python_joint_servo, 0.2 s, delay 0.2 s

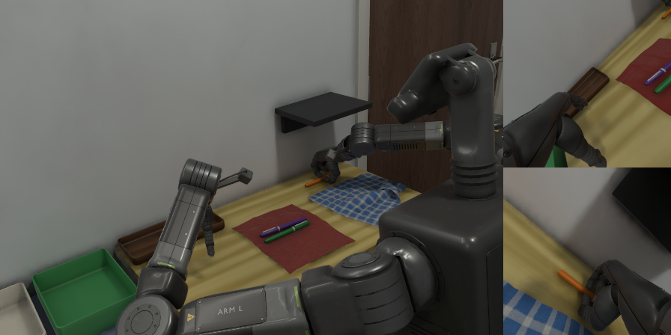R joints 95 47 -92 84 52 -47 50, 690 -266 0, 21 0 -98, 98 5 21, 3, tips 18 34 106, 18 57 108, 6 45 62, -10 42 56, -22 41 51. L joints 76 51 -49 110 60 -86 36, 547 234 77, 0 0 -100, -98 19 0, 96, tips 15 12 123, 23 -104 125, 6 -102 126, -10 -41 66, -21 -39 59. Torso joints 185. Base. Camera -318 650 672, 76 -50 -41, -58 -81 -8
right.servo_j([1.663, 0.826, -1.608, 1.465, 0.903, -0.822, 0.871])
right.gripper.move(0.003)
right.move_thumb(0.018, 0.034, 0.106)
right.move_index(0.018, 0.057, 0.108)
right.move_middle(0.006, 0.045, 0.062)
right.move_ring(-0.010, 0.042, 0.056)
right.move_little(-0.022, 0.041, 0.051)
left.servo_j([1.332, 0.898, -0.856, 1.915, 1.051, -1.506, 0.630])
left.gripper.move(0.096)
left.move_thumb(0.015, 0.012, 0.123)
left.move_index(0.023, -0.104, 0.125)
left.move_middle(0.006, -0.102, 0.126)
left.move_ring(-0.010, -0.041, 0.066)
left.move_little(-0.021, -0.039, 0.059)
torso.move(0.185)
base.move(0.000, 0.000, 0.000)

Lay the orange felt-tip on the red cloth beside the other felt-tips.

right.servo_j([1.698, 0.838, -1.626, 1.489, 0.922, -0.836, 0.874])
right.gripper.move(0.000)
right.move_thumb(0.018, 0.038, 0.104)
right.move_index(0.019, 0.050, 0.104)
right.move_middle(0.006, 0.044, 0.063)
right.move_ring(-0.011, 0.042, 0.056)
left.servo_j([1.335, 0.899, -0.854, 1.917, 1.053, -1.509, 0.631])
left.gripper.move(0.085)
left.move_thumb(0.015, 0.002, 0.124)
left.move_index(0.024, -0.094, 0.125)
left.move_middle(0.006, -0.095, 0.125)
left.move_little(-0.021, -0.039, 0.058)
torso.move(0.184)
